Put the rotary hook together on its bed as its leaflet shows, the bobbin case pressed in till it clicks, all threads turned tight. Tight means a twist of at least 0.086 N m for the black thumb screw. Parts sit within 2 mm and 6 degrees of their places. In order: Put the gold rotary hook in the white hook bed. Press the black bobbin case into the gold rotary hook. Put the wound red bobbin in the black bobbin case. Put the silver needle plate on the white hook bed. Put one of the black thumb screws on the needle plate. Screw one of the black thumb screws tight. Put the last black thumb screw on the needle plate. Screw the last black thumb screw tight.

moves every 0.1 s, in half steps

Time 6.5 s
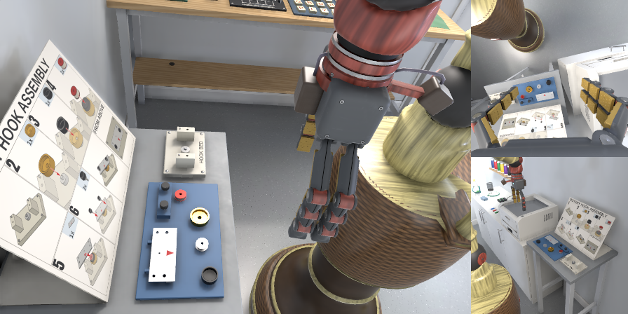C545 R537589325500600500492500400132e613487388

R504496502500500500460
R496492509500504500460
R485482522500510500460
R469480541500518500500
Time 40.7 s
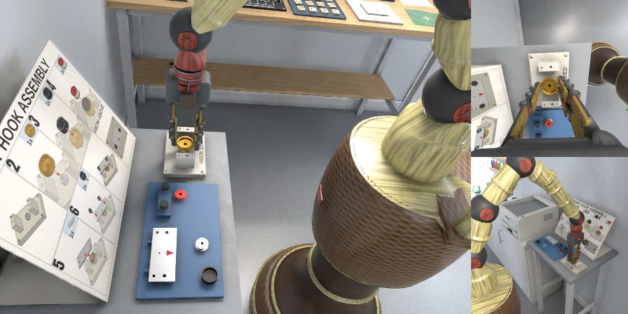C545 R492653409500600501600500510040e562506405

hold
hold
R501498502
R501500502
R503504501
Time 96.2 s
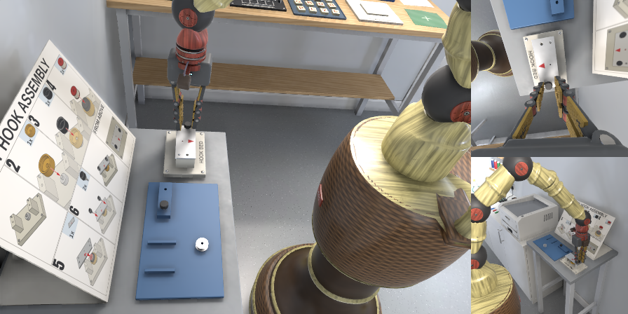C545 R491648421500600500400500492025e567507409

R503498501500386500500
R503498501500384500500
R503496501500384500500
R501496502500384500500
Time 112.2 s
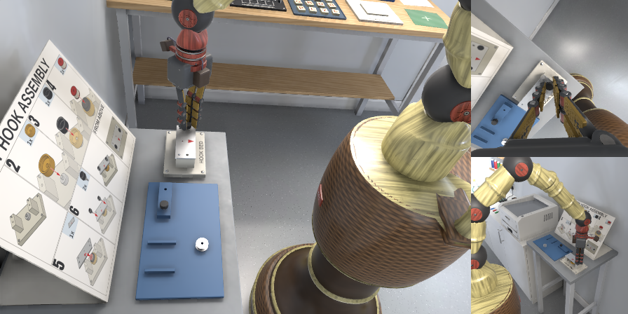C545 R491649421500600500574500568016e567508409

R502496499500608500500
R502496499500608500500
R500496500500608500500
R500496500500608500500
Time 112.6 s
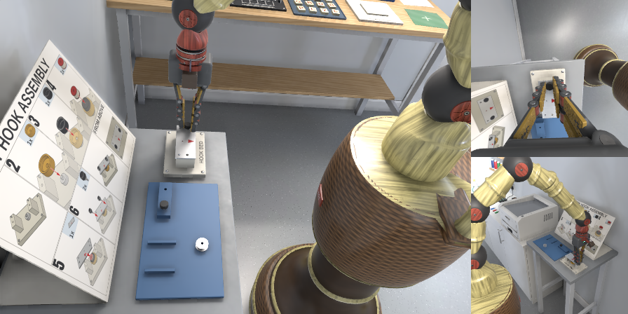C545 R492649421500600500600500497016e567508409

R500496500500608500500
R500496500500608500500
R499496498500608500500
R499496498498608501500
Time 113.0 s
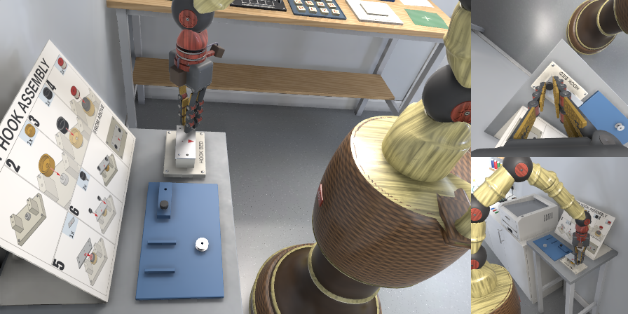C545 R492649421501600500570500428016e567508409

R497496499498608501500
R498496501498608501500
R498496501500608500500
R498496501501610502500
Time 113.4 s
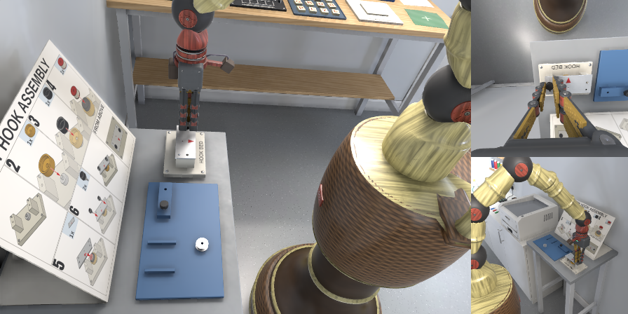C545 R492649421501600500499500400016e567508410

R498496501501610502500
R498496501501608502500
R498496501501608502500
R498496501499608503500
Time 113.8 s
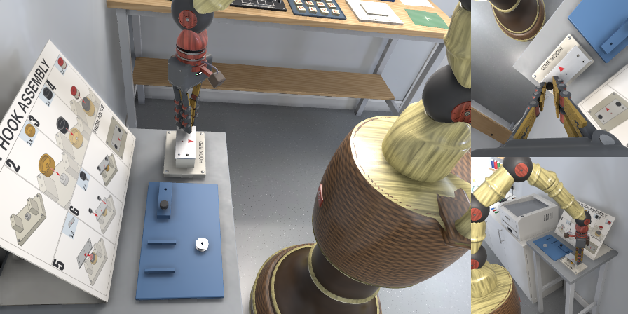C545 R492649421501600500430501429015e567508409

R498496501499608503500
R498496501499610503500
R498496501500608500500
R498496501500594500500
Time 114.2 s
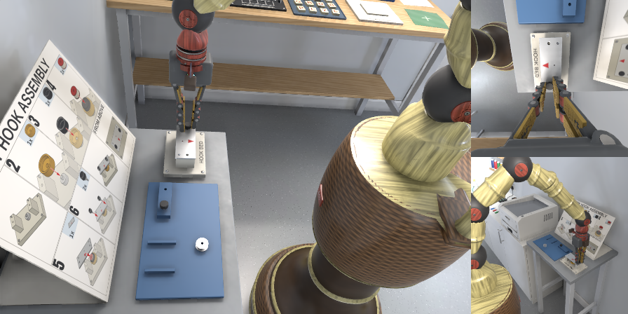C545 R492649421501600500400501496015e567508409

R498496501501574502500
R498496501499546503500
hold
hold
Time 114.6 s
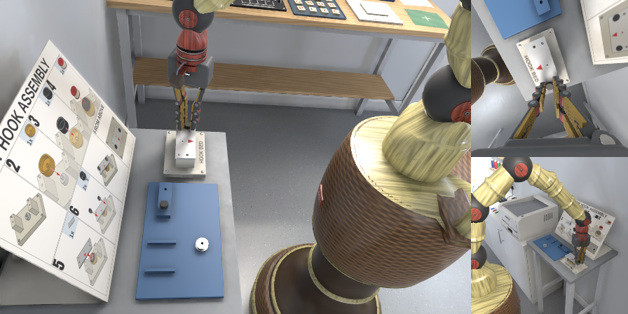C545 R492649420500600500403500523016e567508409

hold
R503498501500500500500
hold
hold
hold
R503496501
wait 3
R503496501500500500510
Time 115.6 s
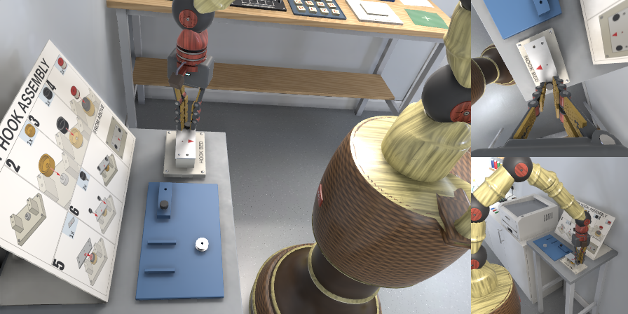C545 R492649420500600500403500523016e568508409

hold
hold
hold
hold
hold
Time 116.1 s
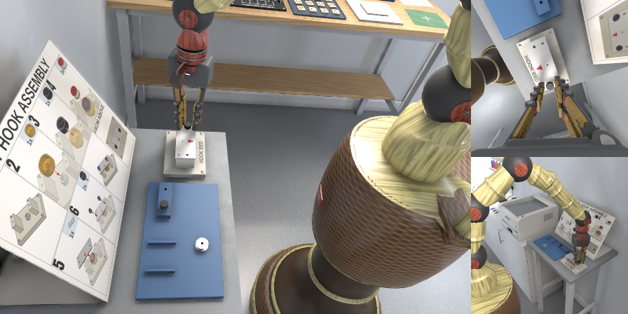C545 R492649420500600500403500523026e568508409

hold
hold
R497488488501492502500
R495482471501480502500
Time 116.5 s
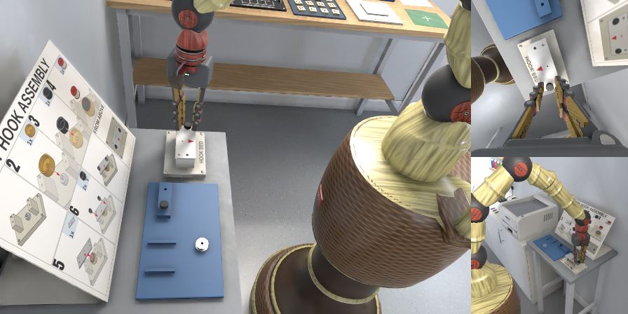C545 R491648419500600500402500519026e568508409

R494480450501462502500
R496488438500444500500
R494492430500434500500
R494494430499432498500
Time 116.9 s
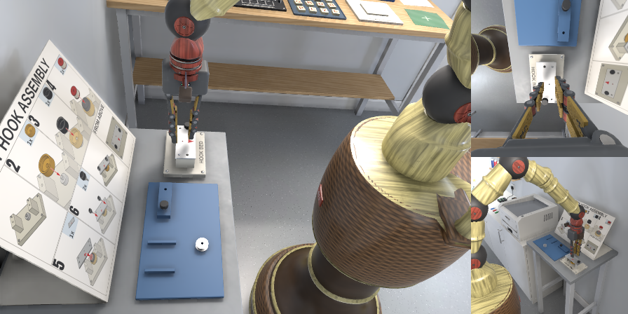C545 R490646406500600501402500479026e568507403

R495496431497432499500
R495498431498432501500
R495498431498432501500
R495496431500432500500
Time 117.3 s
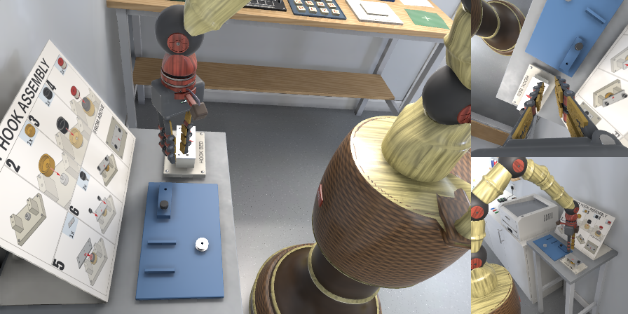C545 R488646391500600500424500435026e567507397

R495496431500432500500
R495498431498432501500
R495498431497432499500
R495500431497434499500
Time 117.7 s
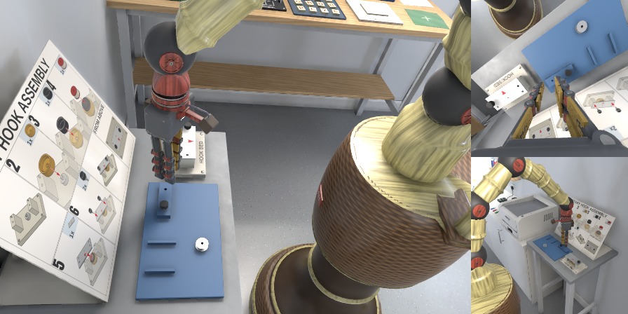C545 R487646376500600500463501407026e566509390

R495506436498436501500
R494510443498442501500
R497516460498452501500
R499518475498464501500
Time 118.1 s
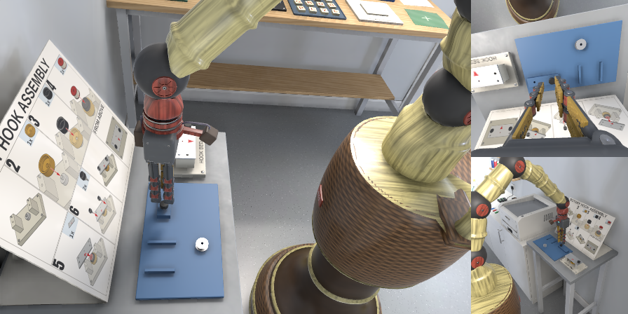C545 R485649365500600500501500400026e563511385

R501510490498480501500
hold
hold
hold
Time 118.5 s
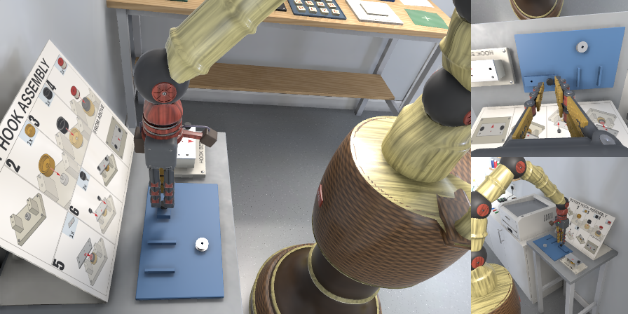C545 R485650365500600500507500400026e563512384

hold
R503512501
R504524500
R507528500
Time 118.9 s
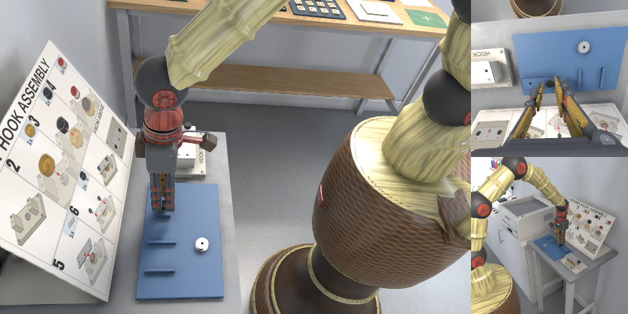C545 R485654364500600500507500400026e561514384

R503520501
R504510502
hold
hold
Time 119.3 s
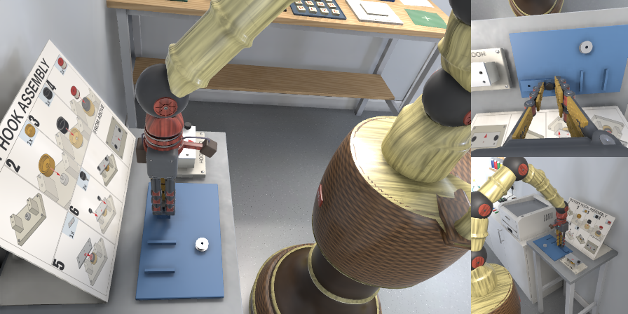C545 R486656364500600500507500400026e560515383

R501494502500500500487
R501496502
hold
hold
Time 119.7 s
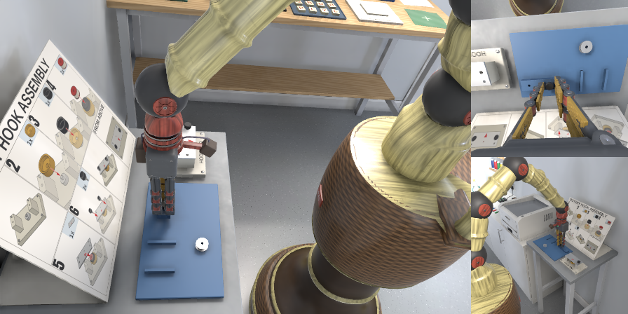C545 R486656364500600500507500400023e560515383

hold
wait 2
R503496501
hold
hold
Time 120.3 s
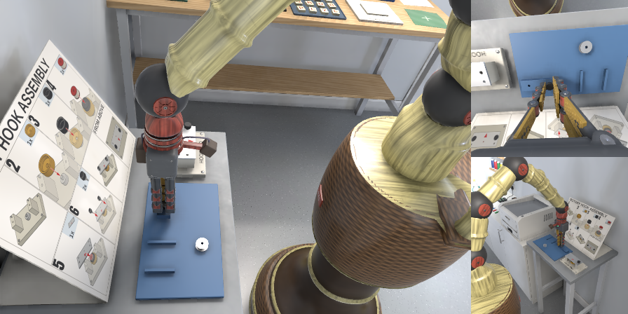C545 R486656364500600500507500400016e560515383

hold
R502480503500488500500
R503462505500474500500
R503448510500456500500
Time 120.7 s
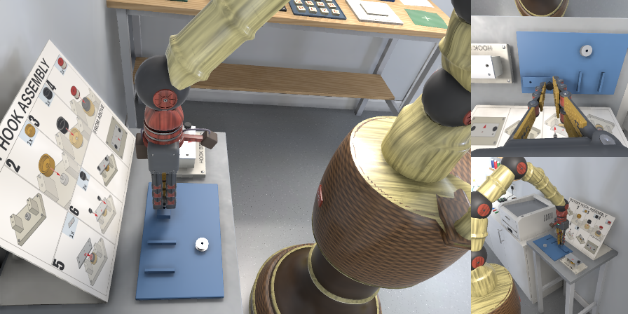C545 R486652365500600500519500402016e562513384

R507448517500444500500
R508452525500436500500
R509458534500436500500
R511468542500436500500
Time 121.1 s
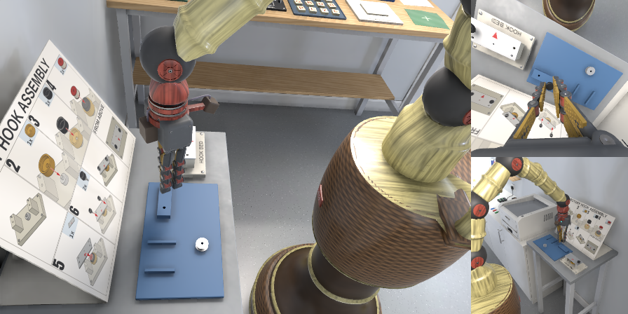C545 R487643370500600500560500420016e567508387

R514474548500436500500
R516482551502434499500
R515488554503434501500
R515494554501434502500
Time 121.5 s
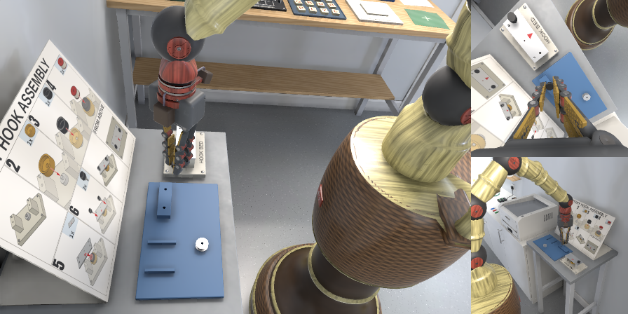C545 R490640380500600500590500456016e571505392

R514496552500436500500
R515500554502436499500
R515504554502436499500
R514506552500436500500
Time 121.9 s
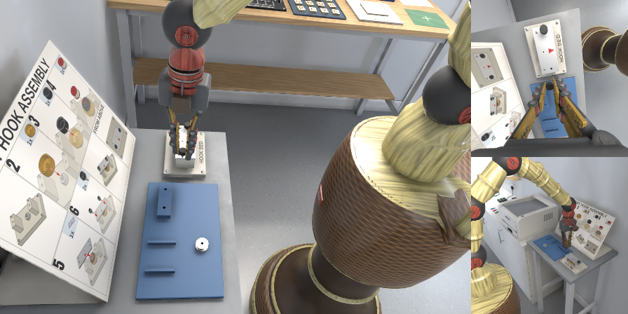C545 R492641391500600500600500500016e572504396

R514510548500438500500
R511516535501446502500
R509518523501458502500
R504512511500476500500
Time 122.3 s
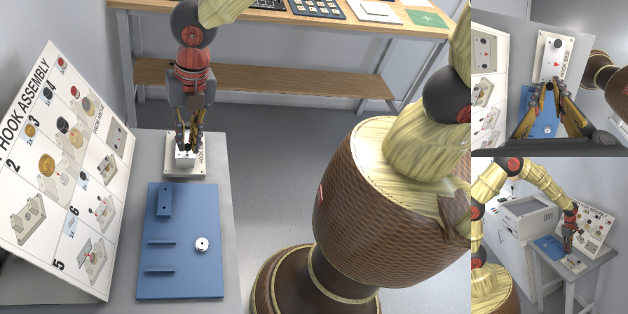C545 R494645398500600500594500535016e572505399

R503502505500492500500
R501498502
hold
hold
R502498503
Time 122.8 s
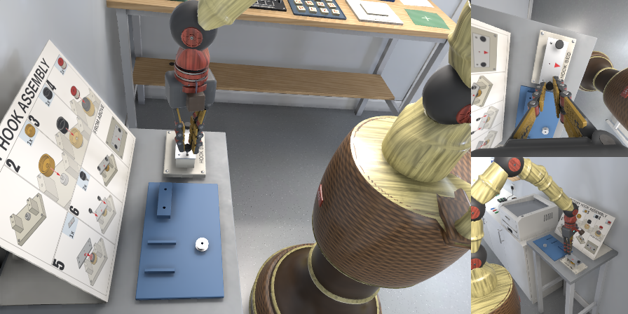C545 R494645398500600500593500536016e571505399

R502500503
R502504503
R503504501
R503506501
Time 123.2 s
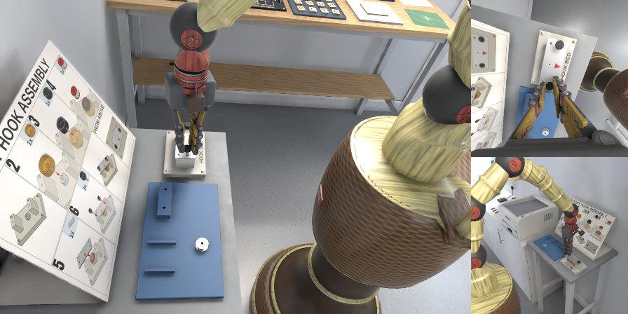C545 R494647398500600500593500536016e571506399

R503504501
R504506502
R502504503
hold
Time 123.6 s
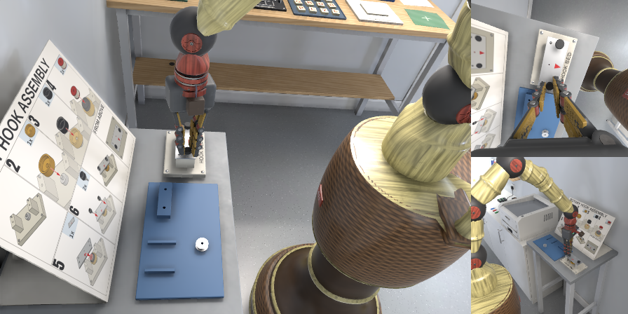C545 R494648398500600500593500536016e570506399

R503498501
hold
hold
R503498501500544500500
R503498501500588500500
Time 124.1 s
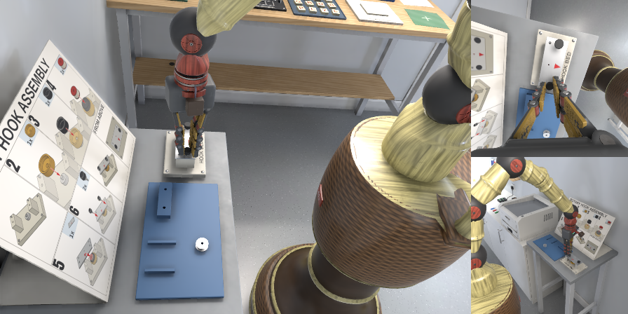C545 R494648398500600500597500526016e570507399

R501498502500610500500
R501498502500612500500
R501498502500612500500
R501498502498612501500
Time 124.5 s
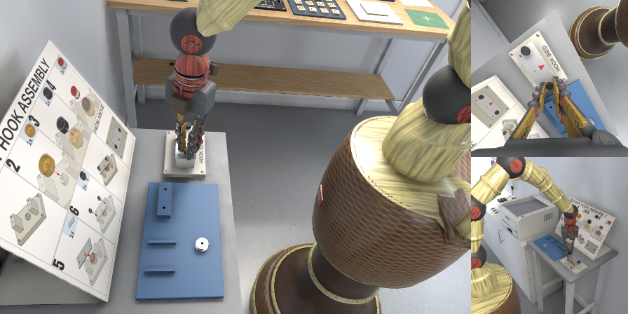C545 R494648398500600500586500449016e570507399

R501498502498612501500
R501498502500612500500
R501498502500612500500
R501498502500612500500
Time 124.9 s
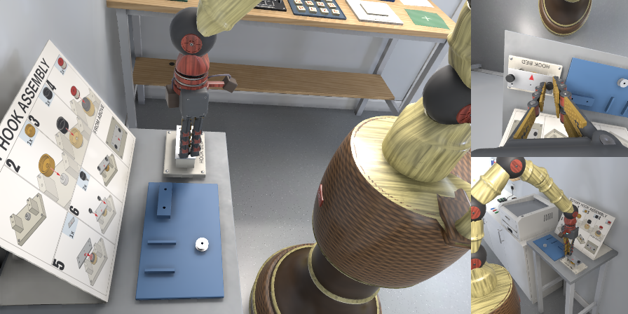C545 R494648398500600500524500403016e570507399

R501498502501612502500
R501498502501612502500
R499498503498612501500
R499498503498612501500
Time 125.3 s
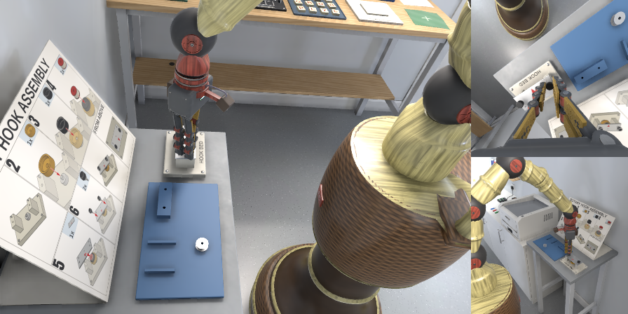C545 R494648398500600500447500415016e570507399

R499498503500612500500
R499498503501612502500
R499498503501612502500
R499498503501612502500
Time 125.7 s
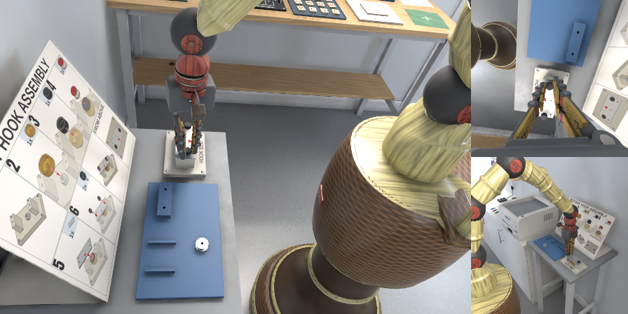C545 R494648398500600500402500479016e570507399

R499498503501612502500
R500498504501612502500
R500498504500612500500
R500498504500612500510
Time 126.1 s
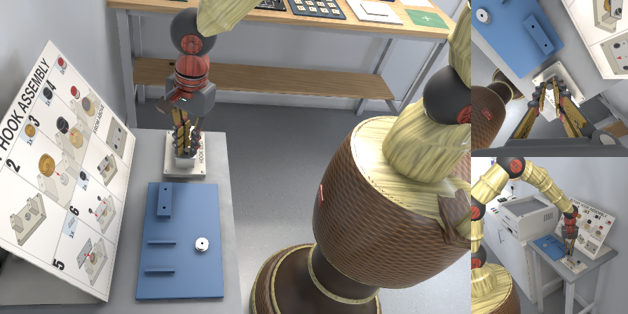C545 R494648398500600500417500556016e570507399

R502498503500612500508
R502498503501604502500
R502498503501566502500
R501498502500526500500
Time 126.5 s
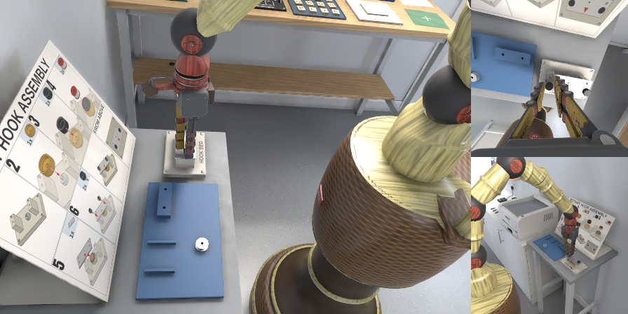C545 R494649398500600500470500596025e570507399

R503496501
hold
hold
hold
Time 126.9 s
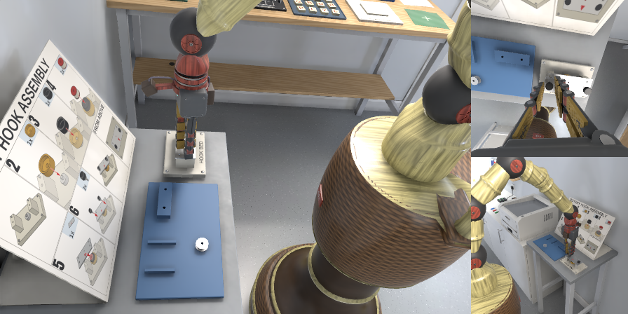C545 R494649398500600500472500596024e570507399

R503498501500454500500
R501498502500408500500
R501496502500386500500
R504496502500386500500
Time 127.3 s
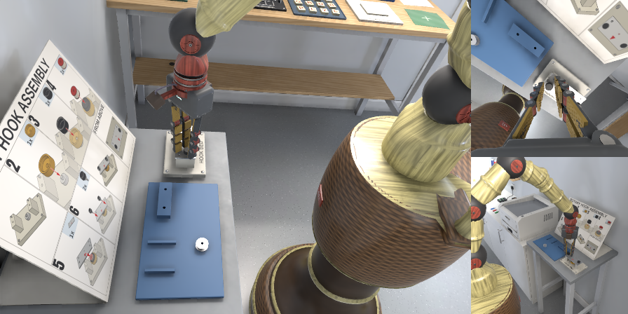C545 R494649398500600500422500562024e570507399

R504496502500386500500
R504498502500386500500
R501496502498386501500
R501496502498384501500
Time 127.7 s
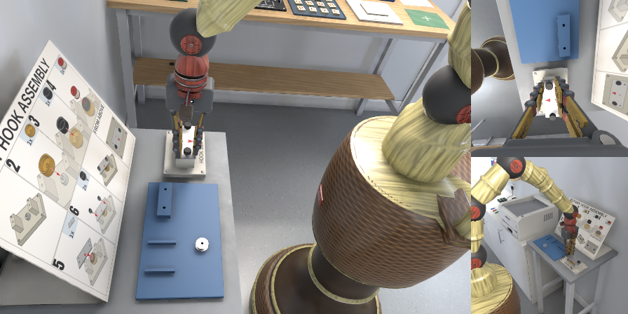C545 R494649398500600500401500486024e570507399

R502496503500384500500
R504498502500386500500
R503498501500386500500
R503498501500386500500
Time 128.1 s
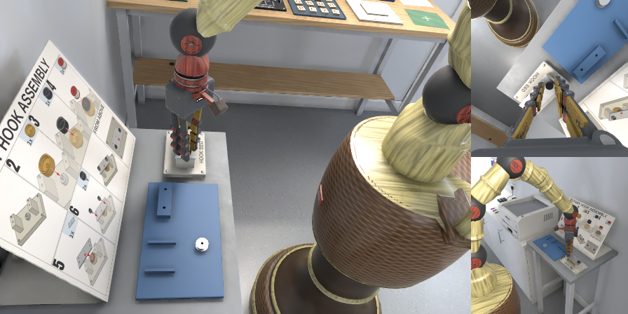C545 R494649398500600500443500418024e570507399

R501496502500384500500
R501496502500384500500
R502496503500386500500
R504498502500386500500
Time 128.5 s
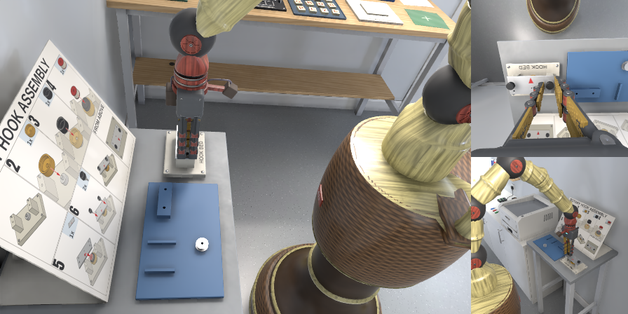C545 R494649398500600500522500402024e570507399

R504496502498386501500
R503496501498384501500
R501496502500384500500
R503498501500386500500
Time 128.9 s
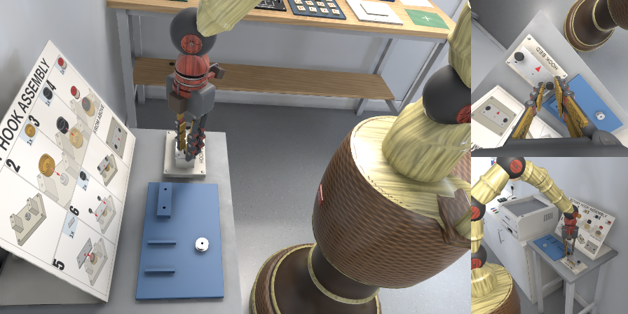C545 R494649398500600500586500450024e570507399

R503498501500386500500
R503498501501386502500
R501496502501384502500
R502496503500384500500
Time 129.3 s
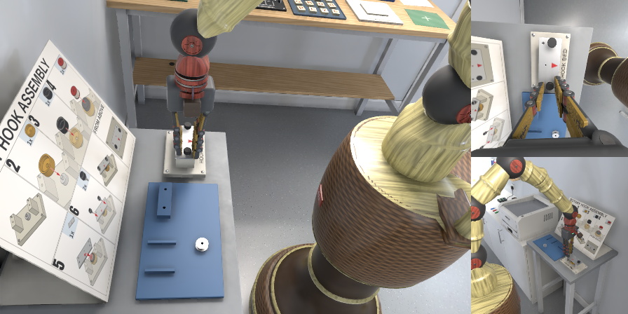C545 R494649398500600500596500529024e570507399

R502496503500386500500
R503498501500386500489
R503496501500386500500
R503496501500392500500
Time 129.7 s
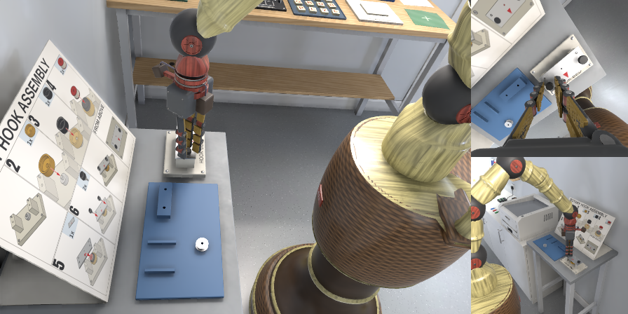C545 R494649398500600501544499590024e570507399

R501496502498430501500
hold
R502496503500496500500
R504496502500508500500
